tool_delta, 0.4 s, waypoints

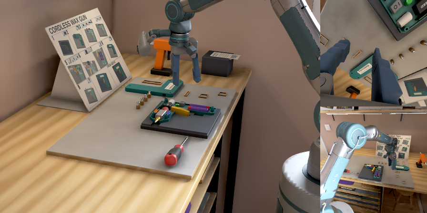R 86 546 1741, 3 100 6, -97 4 -26, 59. Base. Camera 628, 2 35 94, 100 -5 0

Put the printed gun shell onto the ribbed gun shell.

R456521501499497589500 B500500500
